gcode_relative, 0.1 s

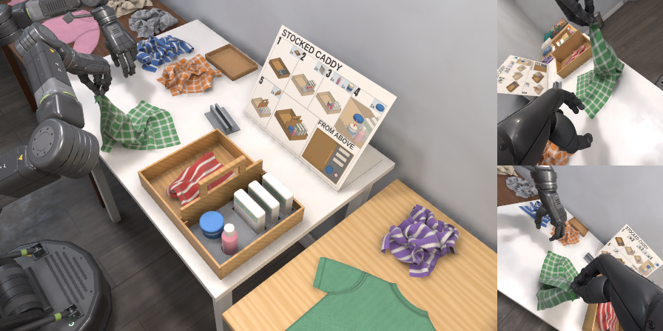R 461 -88 1064, 0 0 -100, 100 9 0, 0, tips 15 42 124, 24 45 124, 6 48 126, -10 43 56, -22 42 51. L 601 82 973, -1 0 -100, -5 100 0, 49, tips 15 -15 124, 24 -79 126, 6 -79 126, -10 -40 66, -21 -39 59. Base. Camera 200 -1038 1805, 41 51 -76, 78 -63 1

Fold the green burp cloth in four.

T1 G91 G1 X-1.0 Y-2.8 Z-3.9 A0.0 B0.0 C0.0 S0.2
T2 G91 G1 X4.2 Y-8.1 Z-8.5 A-0.3 B-0.4 C-4.1 S49.4
